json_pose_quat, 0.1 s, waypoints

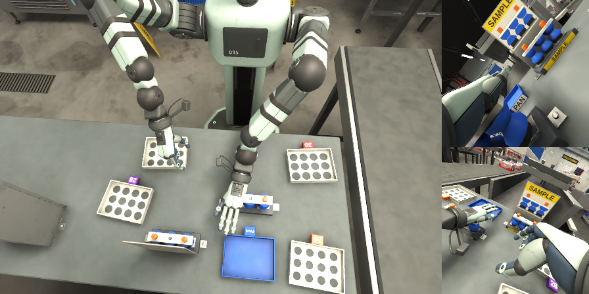R 529 -156 1054, 0 44 -90, 100 -8 -4, 40, tips 13 3 104, 13 75 105, 5 37 62, -9 34 55. L 660 -10 922, 46 -8 -88, -87 14 -47, 25, tips 46 -87 62, 22 -120 82, 3 -129 85, -15 -121 82. Base. Camera 829 18 1771, -43 -8 -90, -10 99 -4
{"right": {"position": [0.529, -0.156, 1.054], "rotation": [0.169, -0.718, -0.658, -0.152], "gripper": 0.040, "thumb": [0.013, 0.003, 0.104], "index": [0.013, 0.075, 0.105], "middle": [0.005, 0.037, 0.062], "ring": [-0.009, 0.034, 0.055]}, "left": {"position": [0.660, -0.010, 0.922], "rotation": [0.157, -0.628, 0.740, -0.184], "gripper": 0.025, "thumb": [0.046, -0.087, 0.062], "index": [0.022, -0.120, 0.082], "middle": [0.003, -0.129, 0.085], "ring": [-0.015, -0.121, 0.082]}, "base": [0.000, 0.000, 0.000]}

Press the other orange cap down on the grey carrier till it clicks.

{"right": {"rotation": [0.168, -0.718, -0.658, -0.152], "gripper": 0.039, "ring": [-0.009, 0.034, 0.054]}, "left": {"position": [0.659, -0.009, 0.911], "rotation": [0.159, -0.627, 0.741, -0.182], "gripper": 0.024, "index": [0.022, -0.120, 0.081], "middle": [0.003, -0.129, 0.086]}}
